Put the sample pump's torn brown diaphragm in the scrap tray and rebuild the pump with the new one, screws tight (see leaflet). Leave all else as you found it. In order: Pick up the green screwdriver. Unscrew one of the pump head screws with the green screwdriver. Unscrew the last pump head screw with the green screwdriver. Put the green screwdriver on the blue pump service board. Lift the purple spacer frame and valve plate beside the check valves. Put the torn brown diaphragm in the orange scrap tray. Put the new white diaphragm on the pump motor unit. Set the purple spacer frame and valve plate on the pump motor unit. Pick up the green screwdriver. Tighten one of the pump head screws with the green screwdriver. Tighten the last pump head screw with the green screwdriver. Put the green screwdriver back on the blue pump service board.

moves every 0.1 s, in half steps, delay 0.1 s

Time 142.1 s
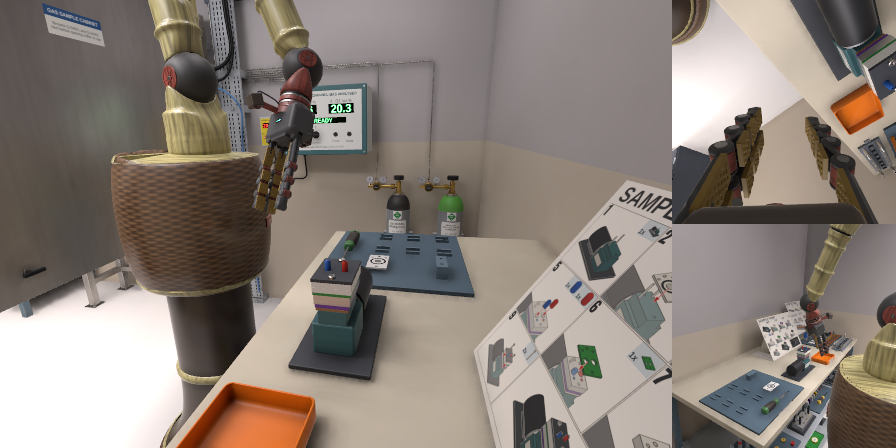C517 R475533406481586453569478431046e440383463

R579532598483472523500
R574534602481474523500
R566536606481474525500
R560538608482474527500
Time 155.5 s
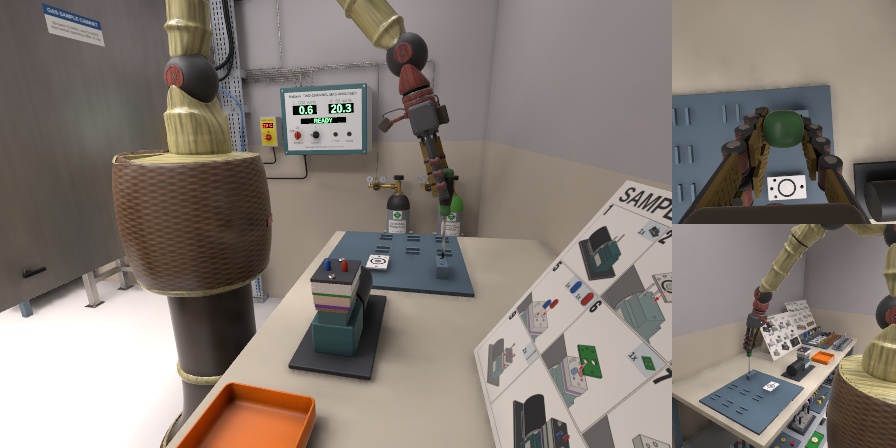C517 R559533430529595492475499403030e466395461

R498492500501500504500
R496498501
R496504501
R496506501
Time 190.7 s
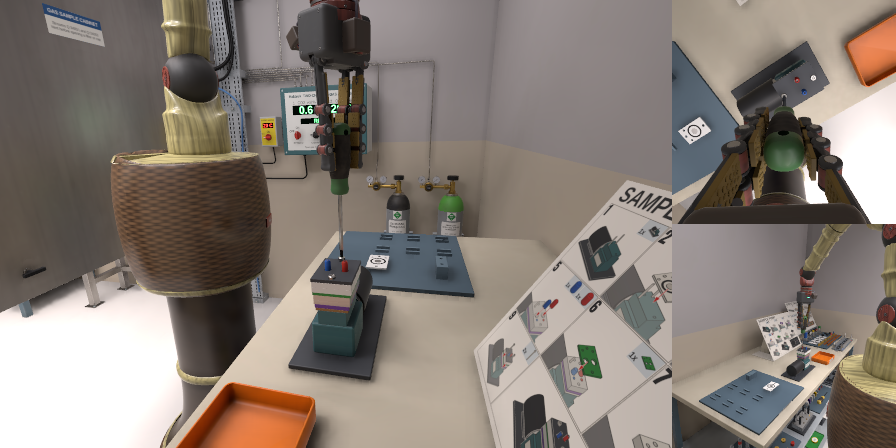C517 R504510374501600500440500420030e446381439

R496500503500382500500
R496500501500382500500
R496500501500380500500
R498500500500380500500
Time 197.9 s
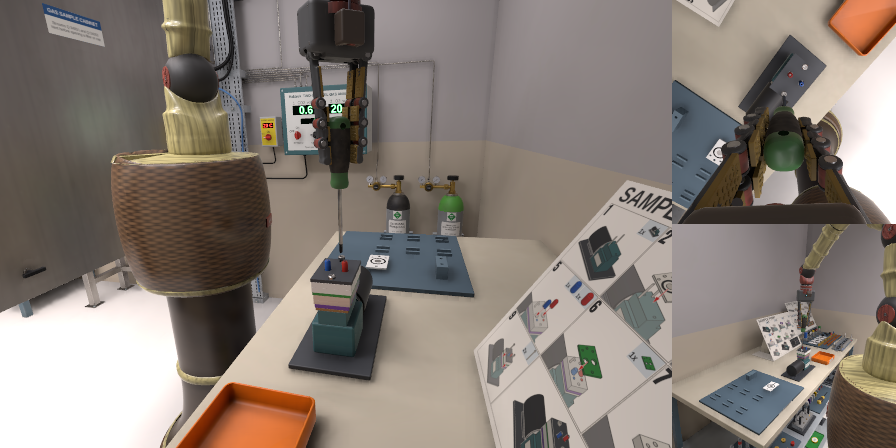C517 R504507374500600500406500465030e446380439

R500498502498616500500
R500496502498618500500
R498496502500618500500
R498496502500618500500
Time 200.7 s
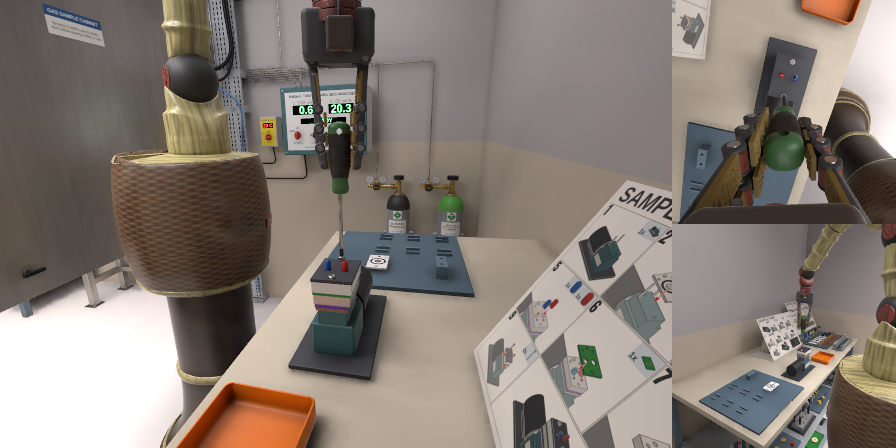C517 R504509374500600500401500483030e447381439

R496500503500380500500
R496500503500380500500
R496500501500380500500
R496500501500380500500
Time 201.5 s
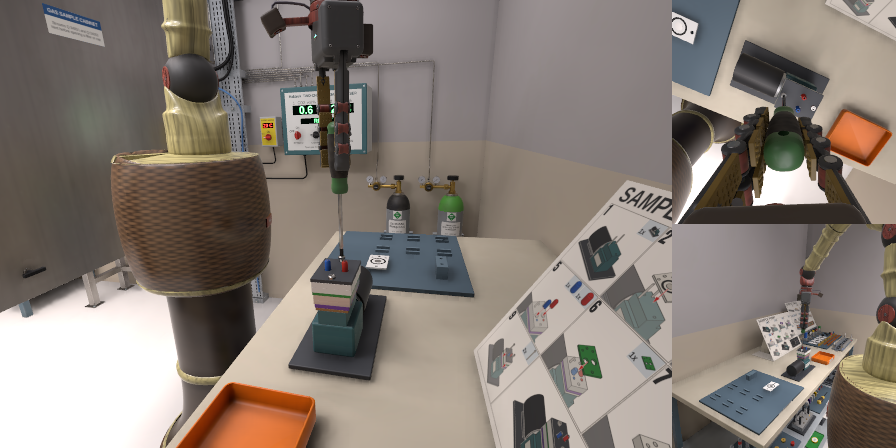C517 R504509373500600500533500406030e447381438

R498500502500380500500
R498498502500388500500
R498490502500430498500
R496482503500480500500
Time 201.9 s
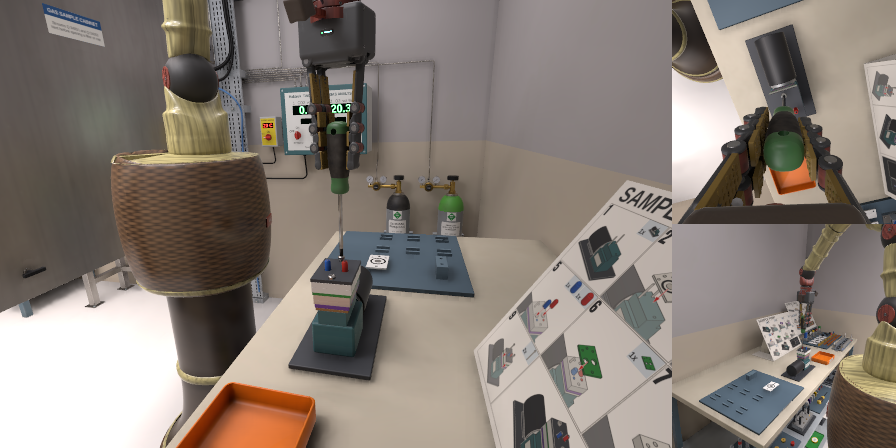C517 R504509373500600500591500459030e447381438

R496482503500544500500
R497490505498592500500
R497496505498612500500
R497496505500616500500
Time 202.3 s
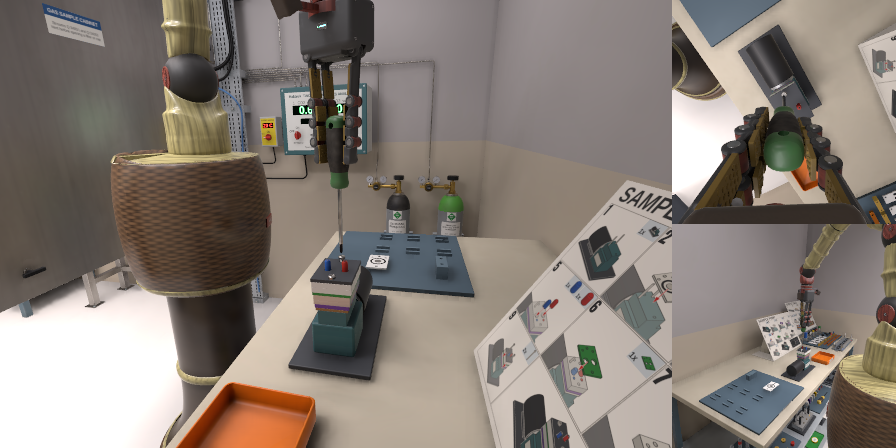C517 R504507373500600500568500427030e446380439

R497496505500618500500
R497496505500618502500
R497496505500618502500
R499496504500618500500
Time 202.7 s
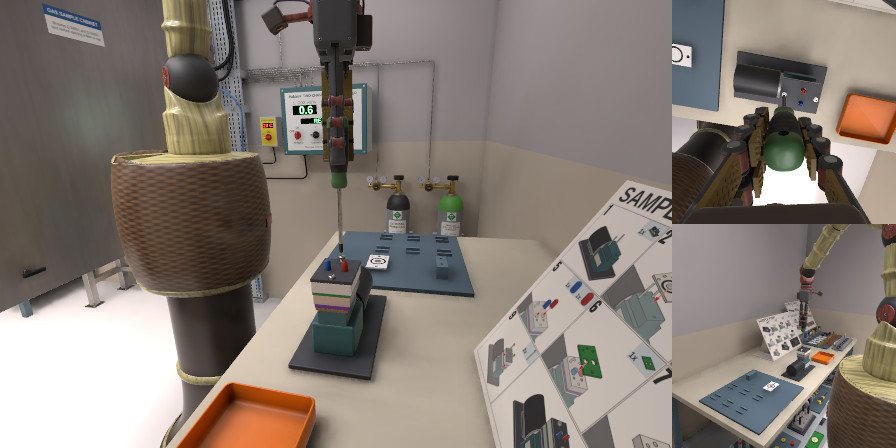C517 R503507374500600500488500401030e446380439

R499496504498616500500
R499496504498616500500
R499496504500618500500
R499496504500618500500
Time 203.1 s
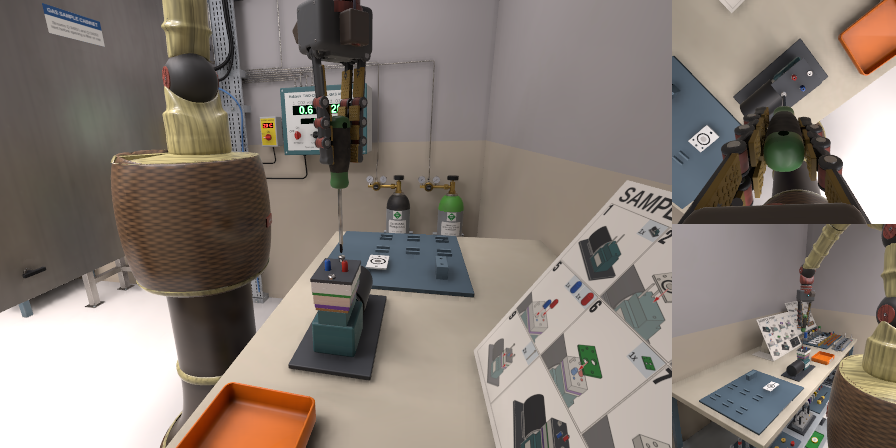C517 R504507374500600500417500445030e446380440

R500496502500618502500
R500496502500618502500
R500496502498618500500
R498496502498618500500
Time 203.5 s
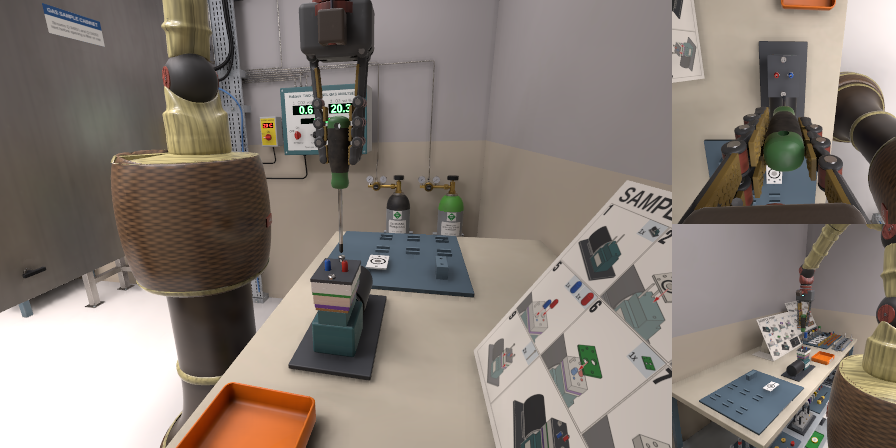C517 R504508374500600501404499528030e446380439

R498494502498618500500
R498494500498618500500
R500496500498616500500
R498496500500616500500
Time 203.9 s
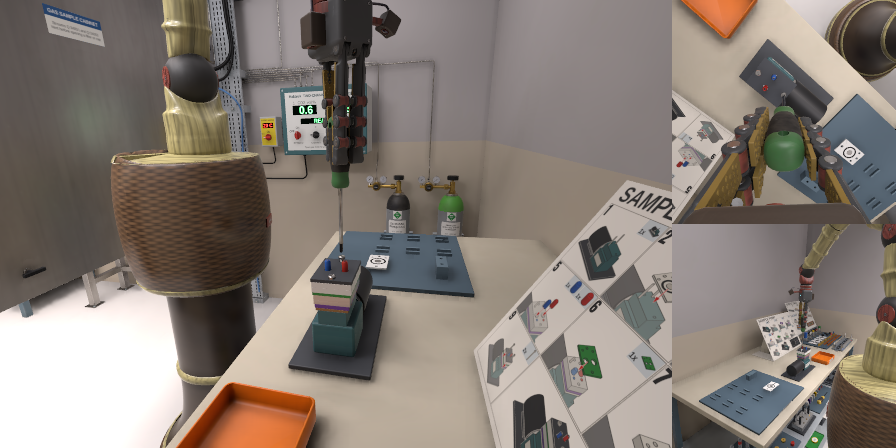C517 R504507374500600500460500592030e446380439

R498496500500618500500
R498498500498610500500
R496506503498570500500
R496512503500526500500
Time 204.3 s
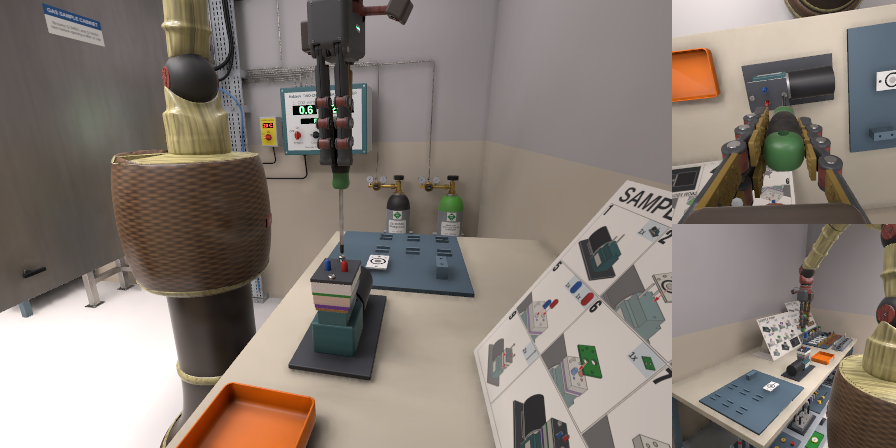C517 R504508373500600500538500592030e447380439

R496508503
R498500502500500500500
hold
hold
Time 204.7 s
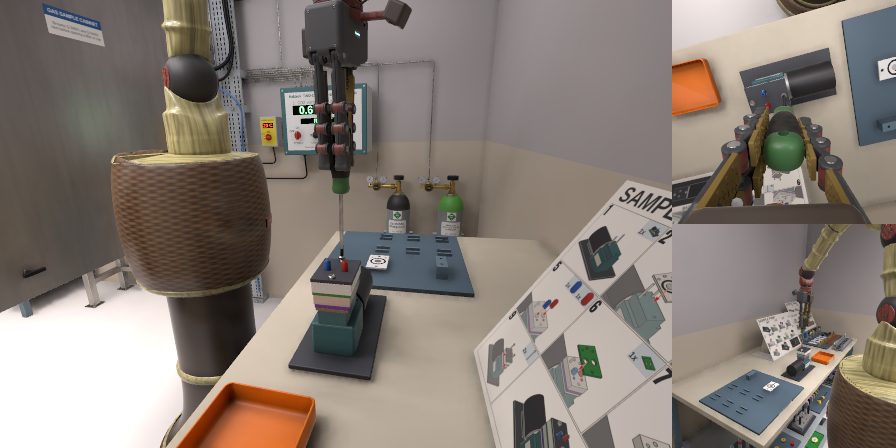C517 R504509373500600500543500590030e447381438

R497500505500456500500
R497502505500410500500
R497502505500392498500
R497502505500390498500
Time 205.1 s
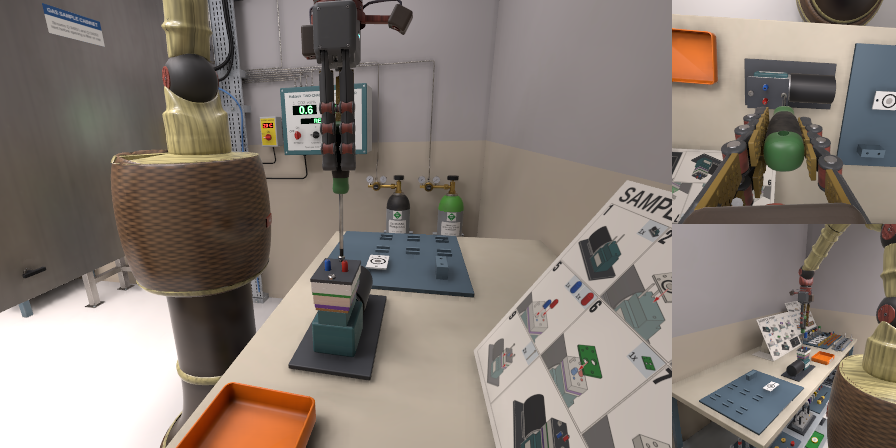C517 R504509374500600500503500600030e447381438

R497502505500390500500
R497502505500390500500
R497500505502390500500
R497500505502390500500
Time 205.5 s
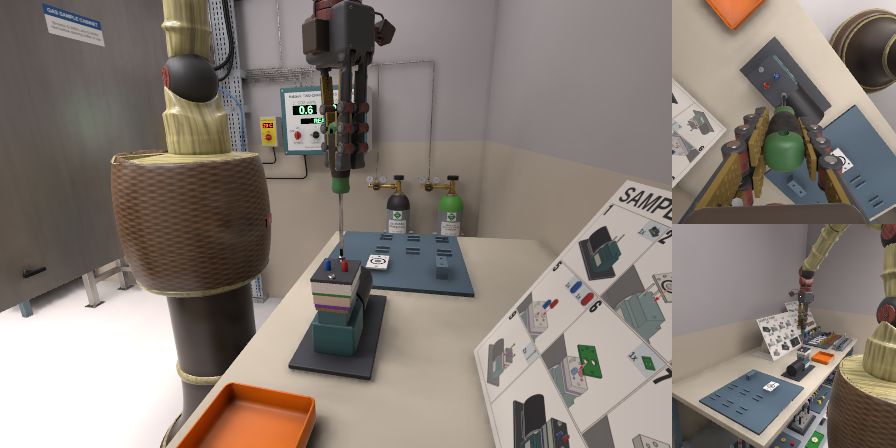C517 R504509374500600500431500572030e447381438

R495500505500390498500
R495500505500390498500
R494500503500390500500
R496500503500398500500
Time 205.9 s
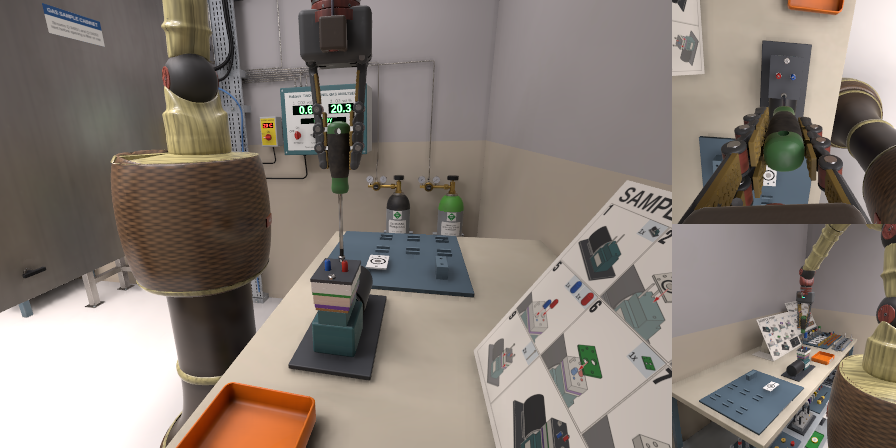C517 R504509374500600500400500501030e447380439

R498500502502434500500
R496500503500474500500
R496500503500494500500
hold
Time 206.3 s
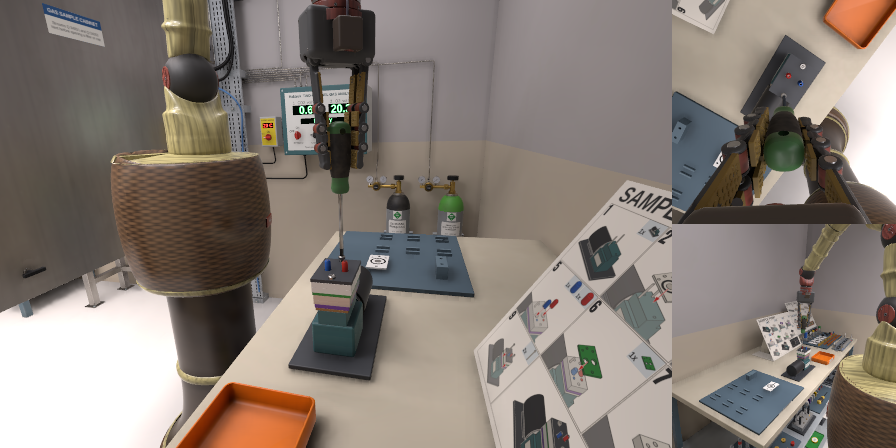C517 R504509374500600500407500463030e447381439

R496498503500500500500
R496482503500506500500
R498468498500518500500
R497466494500538500500
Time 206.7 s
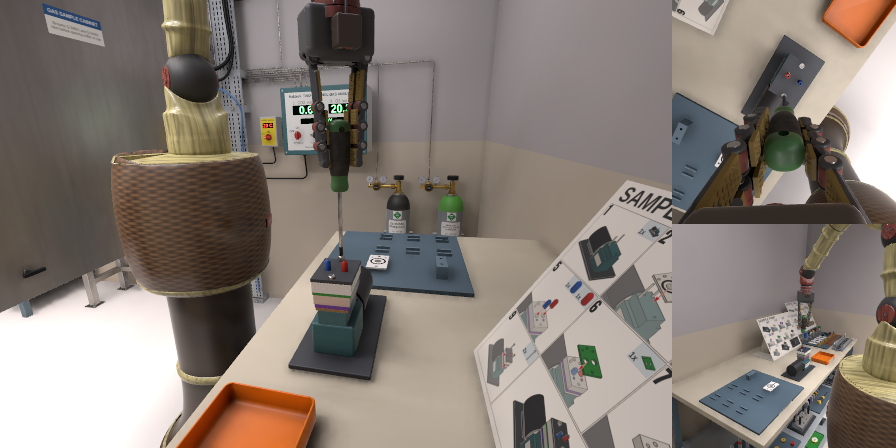C517 R504508374500600500406500466030e446380439

R495480491500558500500
R494490485500580502500
R493490481500596502500
R495488479498604500500
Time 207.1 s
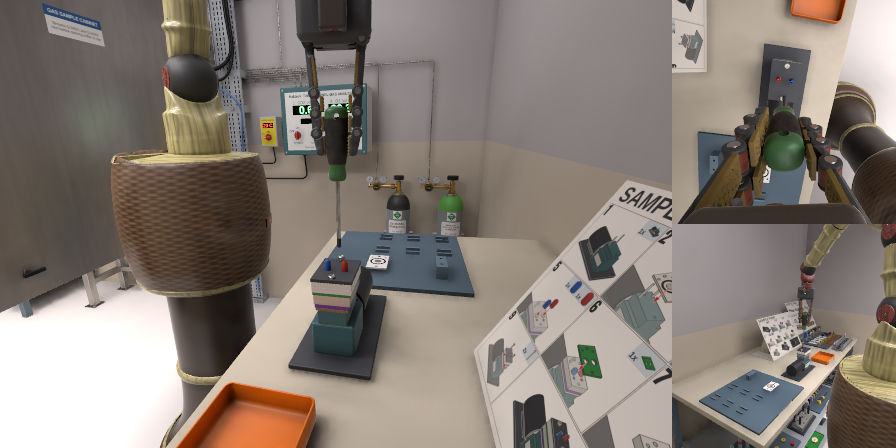C517 R503504371500600501401499514030e446379439

R495488479498610500500
R493490479498612500500
R493496477498612500500
R493500477498612500500
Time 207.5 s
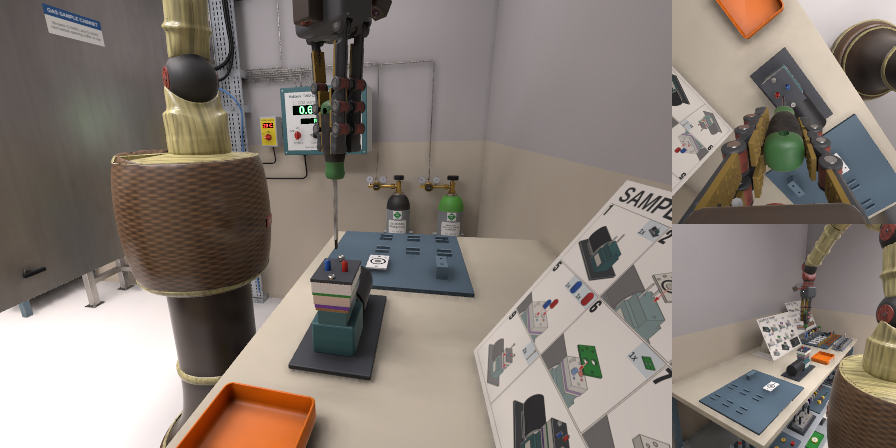C517 R502503366500600500442500581030e446380436

R493504479498610500500
R493504481498600500500
R495502482498588500500
R496500488500570500500
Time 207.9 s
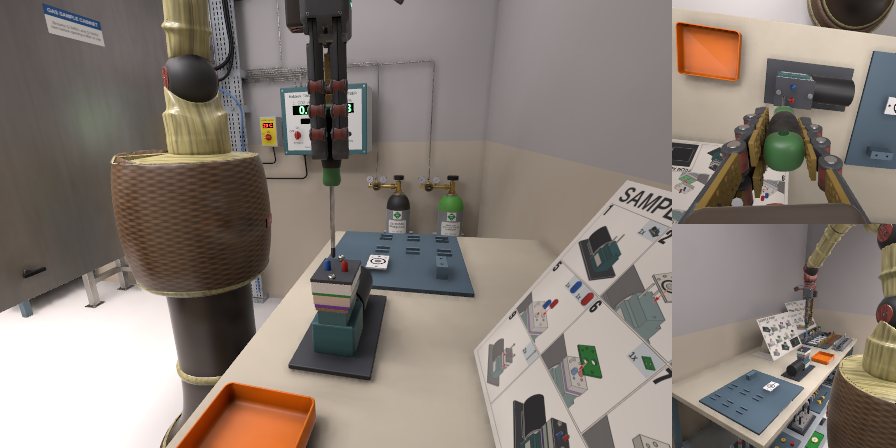C517 R501504360500600500515500599030e446382433

R495502493500554500500
R490510499498534500500
R486516504498518500500
R489512508
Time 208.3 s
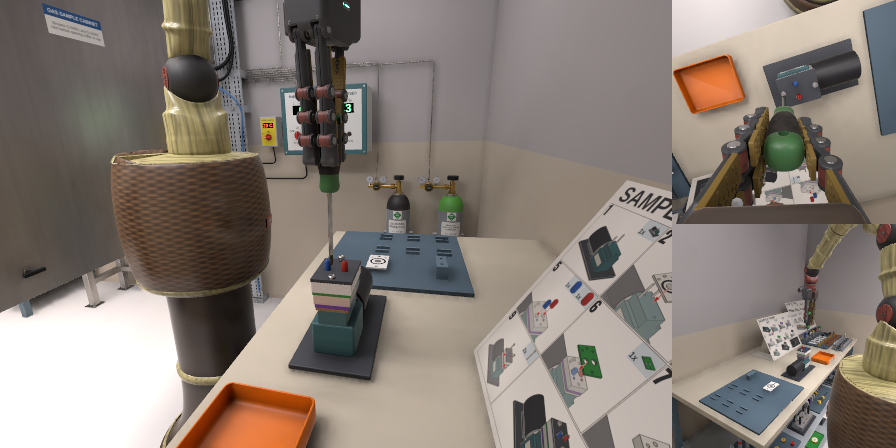C517 R500507359500600500548500588030e447383431

R495502505500502500500
hold
hold
R504498499
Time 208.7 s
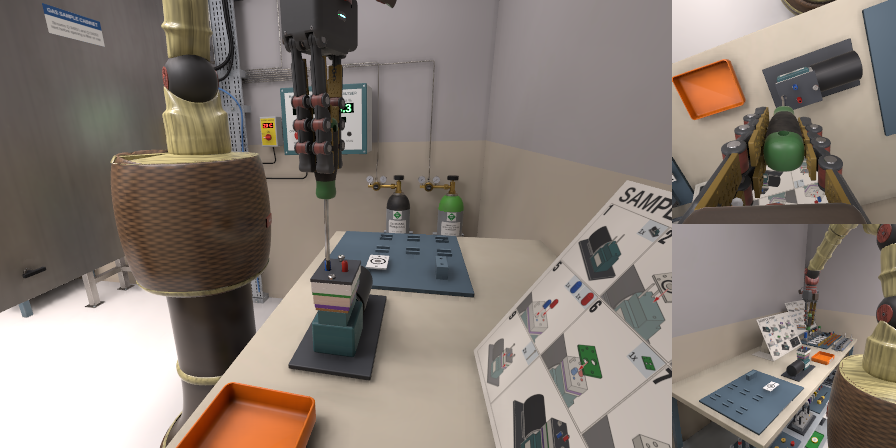C517 R500508359500600500550500587030e446384431

R508502497
R506504497
R500504500500500498500
R496506503
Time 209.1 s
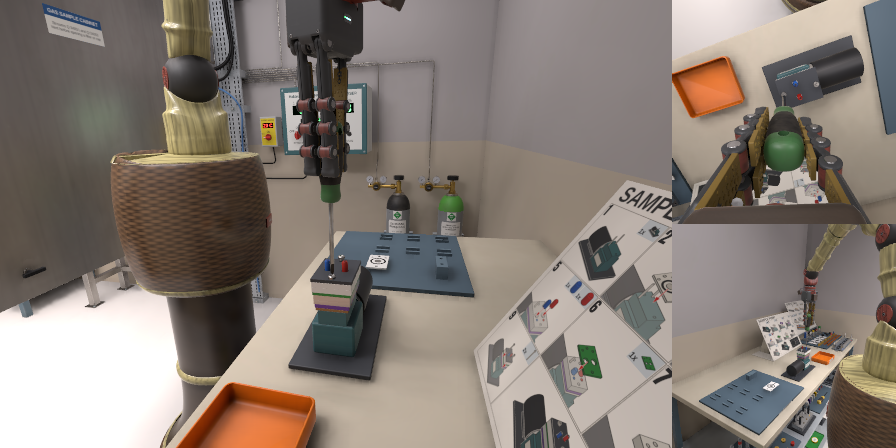C517 R501509358500600500550500587030e448385430

R497508505
R497508505
Re505522495
hold
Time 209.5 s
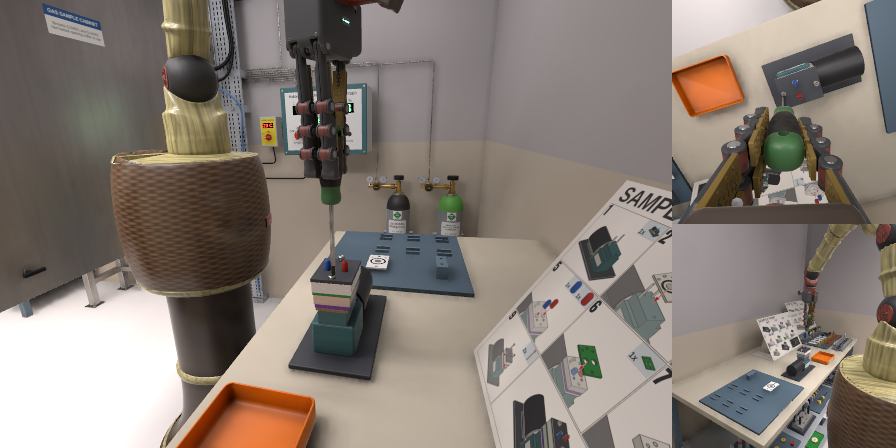C517 R501510358501600500550500587030e448385429

hold
R497496505
R497488505
R497484505
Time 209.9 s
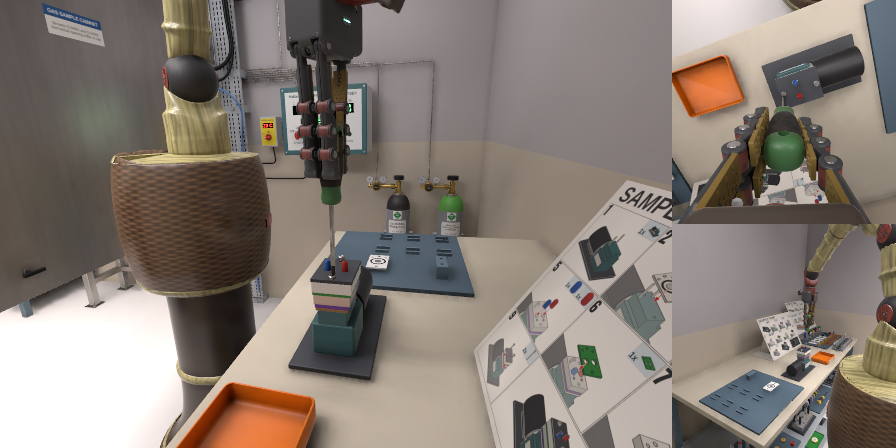C517 R501510358500600500550500587030e447386430

hold
hold
R496496503
hold
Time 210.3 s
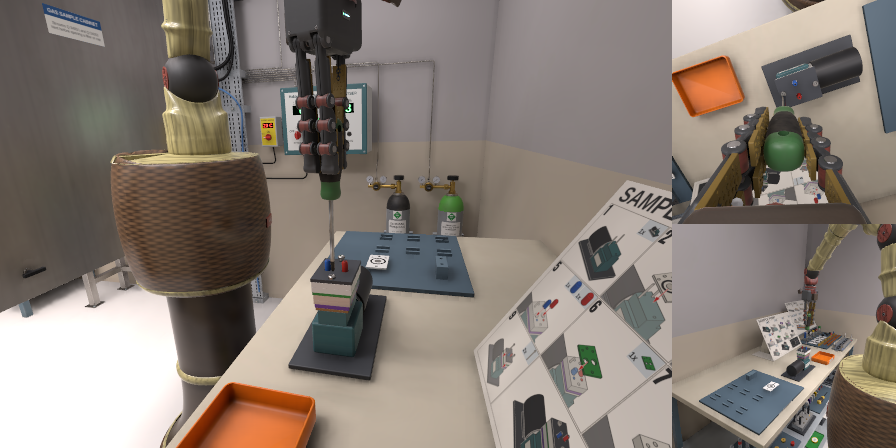C517 R501508358500600500550500587030e447385431

hold
R496498503
R496500503
R496500503
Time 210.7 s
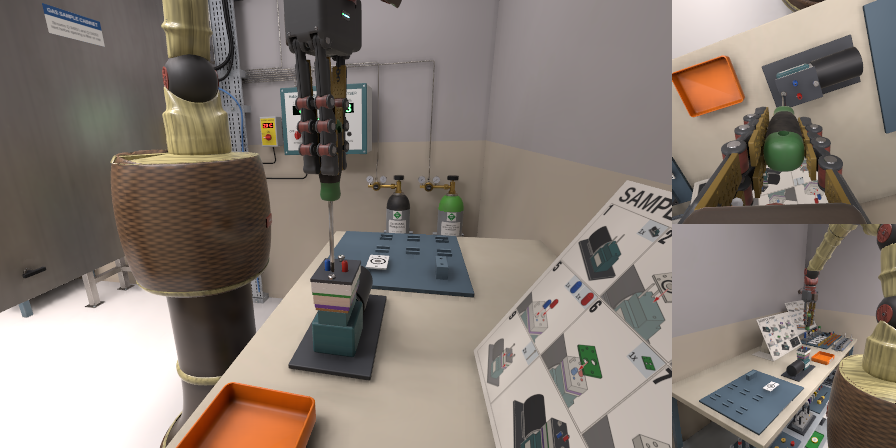C517 R501509358500600500550500587030e447385430

R498502502
R498506502
R497510505
R497506505
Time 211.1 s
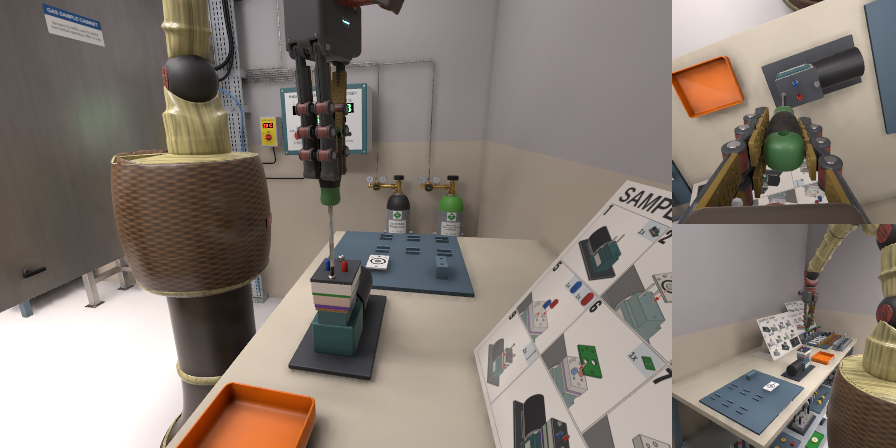C517 R501510358500600500550500587030e447386430

hold
hold
R499504504500452500500
R499502504500404500500
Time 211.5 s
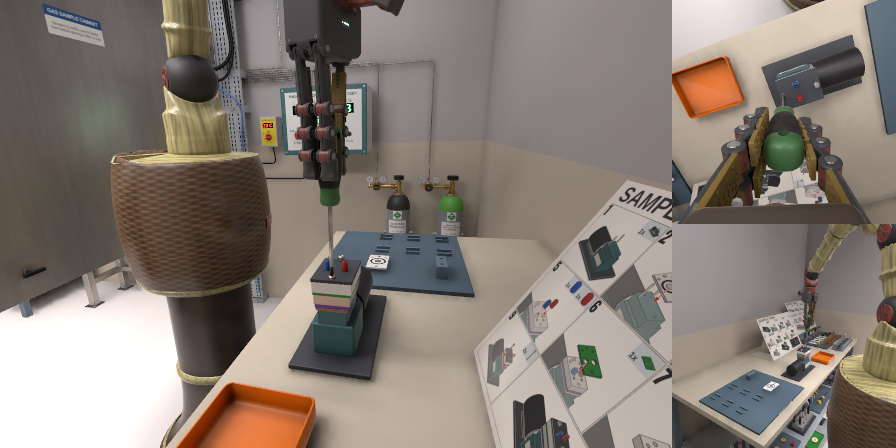C517 R501510358500600500547500589030e447386430

R497502507502384498500
R497500507502382498500
R495500507500380498500
R495500507500380498500
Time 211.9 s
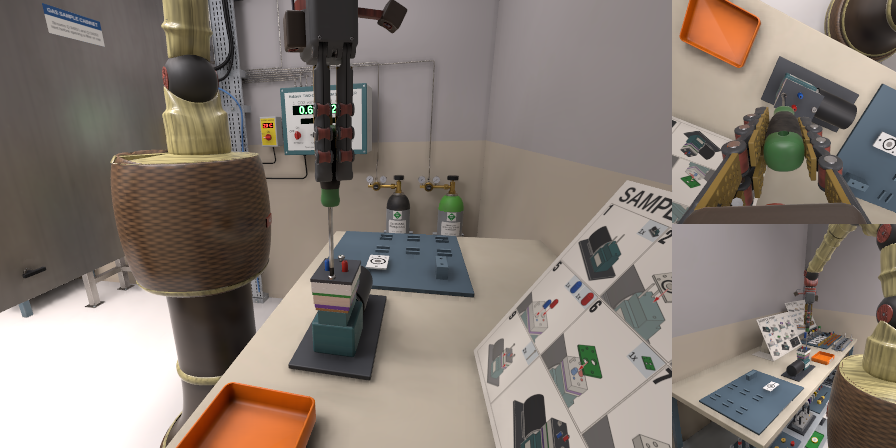C517 R501510359500600500465500594030e448386430

R495500507502380500500
R495500505502382500500
R495500505502382500500
R493500505502380500500
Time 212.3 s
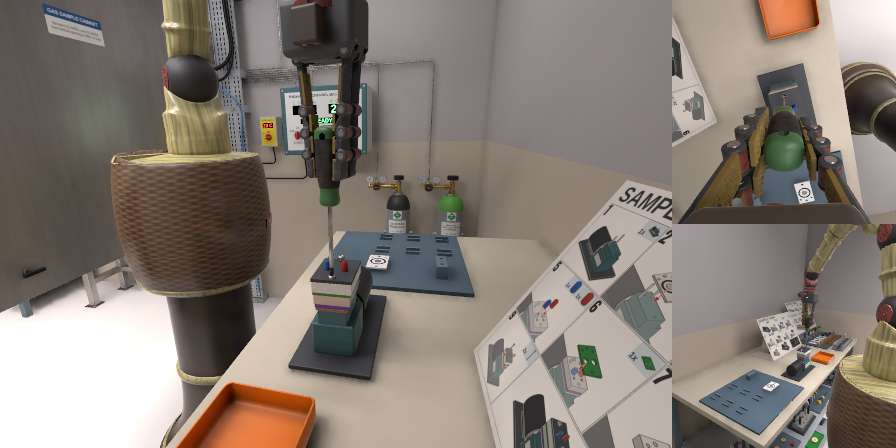C517 R500510359500600500406500534030e447385430

R493500505502380500500
R493500505502382500500
R494500503502382500500
R494500503502382500500
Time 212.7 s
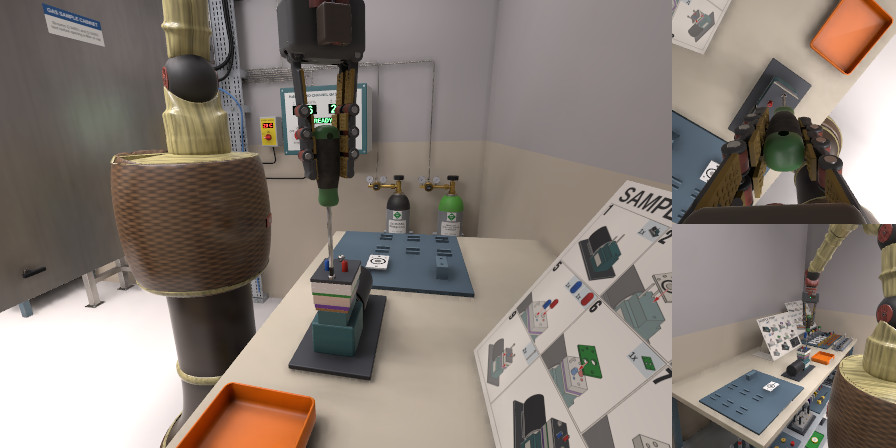C517 R500510359501600500414501450030e447385431

R494500503500380502500
R494500503500380500500
R494500501500382500500
R496500501500382502500
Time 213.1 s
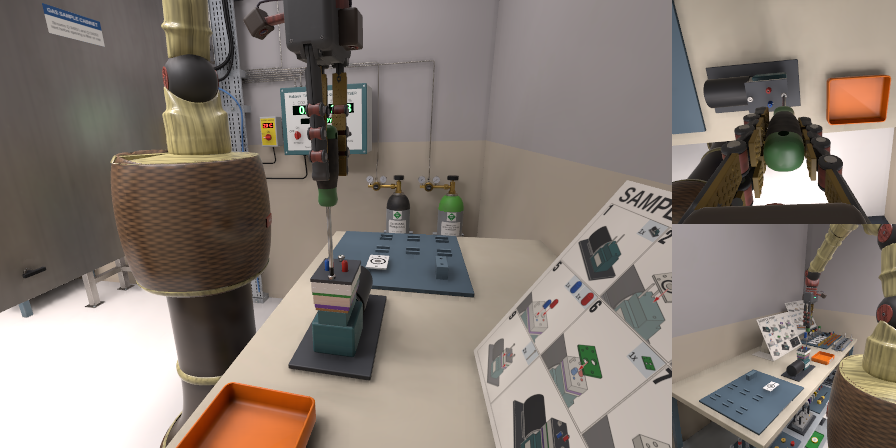C517 R499510359501600500483500401030e446385430

R498500500500380502500
R498500500500380502500
R498500500500382500500
R496498501500390500500
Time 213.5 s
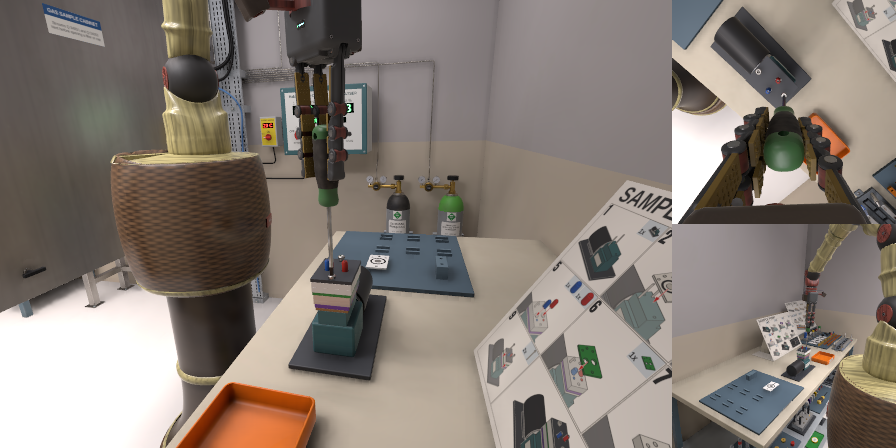C517 R500510358500600500564500423030e447385430

R496490503500430500500
R496482503500480500500
R496482503500542502500
R495490505498592502500
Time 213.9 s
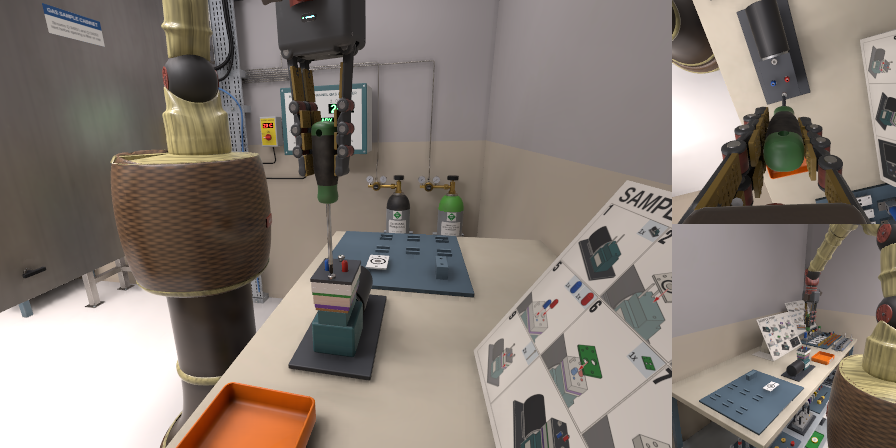C517 R500509358500600500587500451030e446385430

R495496505498614502500
R497496505500616500500
R497496505500616500500
R497496505500618500500
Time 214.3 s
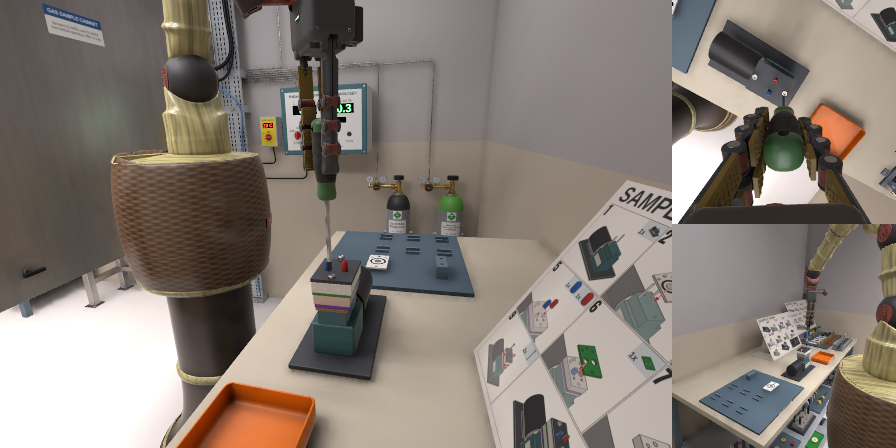C517 R499508358500600500524500403030e446384430

R499496506500618500500
R499496506500618502500
R499496506500618502500
R499496504498616500500
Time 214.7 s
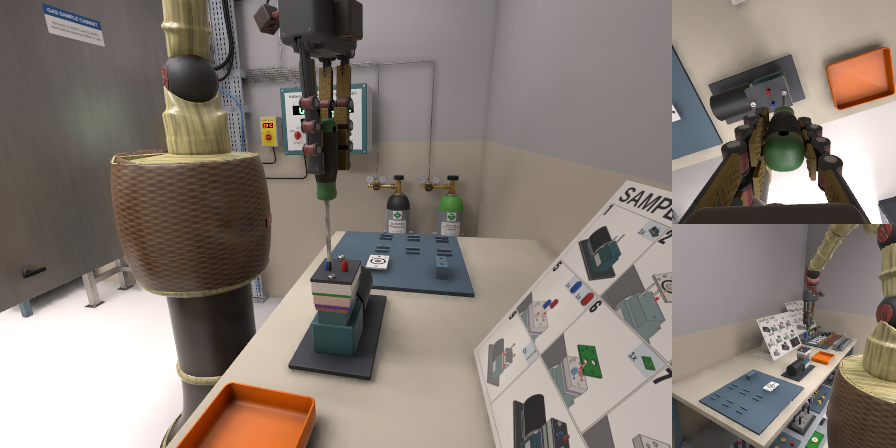C517 R499508359500600501441500419030e446384431

R501496504498616500500
R501496504500618500500
R501496504500618500500
R500496502500618500500
